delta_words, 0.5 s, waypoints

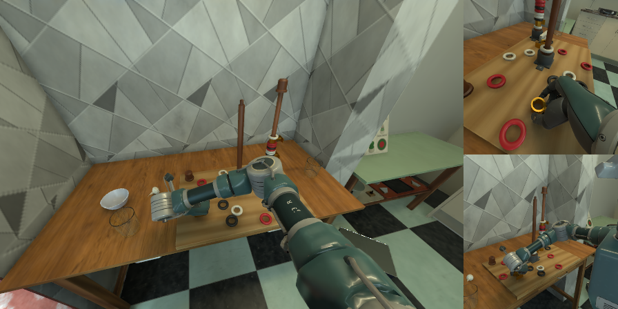R -139 569 419, -14 89 44, 95 0 31, 19, tips 15 23 125, 15 69 125, 6 44 74, -10 40 66, -21 40 59. Base. Head -25 35. Camera 609, 0 58 81, 100 0 0

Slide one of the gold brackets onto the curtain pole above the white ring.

R right 1 up 26 close 17t501514496i502485496m500500496r500500496l501500497 B500500500
